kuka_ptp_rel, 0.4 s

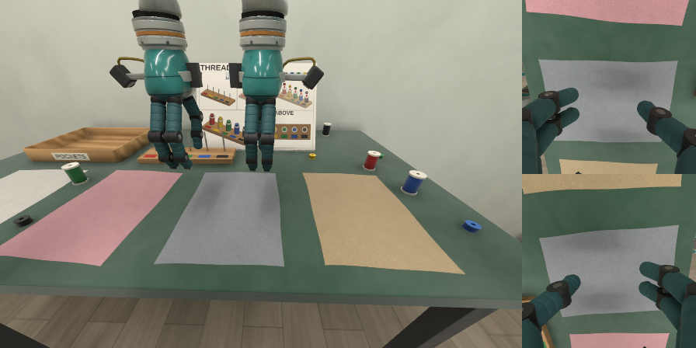R joints 93 26 -75 78 88 -87 -109, 482 20 130, 0 1 -100, -100 1 0, 62, tips 0 -39 146, 12 40 147, -12 40 147. L joints 100 54 -95 96 -79 71 59, 479 150 130, 0 -1 -100, 100 -1 0, 61, tips 0 39 146, 12 -40 147, -12 -40 147. Torso joints 483. Base. Head 3 32. Camera 198 5 260, 85 5 -53, 5 -100 0

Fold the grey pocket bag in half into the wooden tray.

R: PTP_REL {A1 -3.86, A2 -3.33, A3 -2.83, A4 -3.90, A5 -3.51, A6 4.38, A7 -3.00}
R: GRIP(54.7)
R: SET_thumb({thumb_x 0.0, thumb_y 0.5, thumb_z 0.0})
R: SET_index({index_x 0.0, index_y -1.8, index_z 0.0})
R: SET_middle({middle_x 0.0, middle_y -1.8, middle_z 0.0})
L: PTP_REL {A1 -4.86, A2 -3.34, A3 -2.02, A4 -2.38, A5 -4.57, A6 -4.68, A7 3.06}
L: GRIP(54.2)
L: SET_thumb({thumb_x 0.0, thumb_y -0.5, thumb_z 0.0})
L: SET_index({index_x 0.0, index_y 1.9, index_z 0.0})
L: SET_middle({middle_x 0.0, middle_y 1.9, middle_z 0.0})
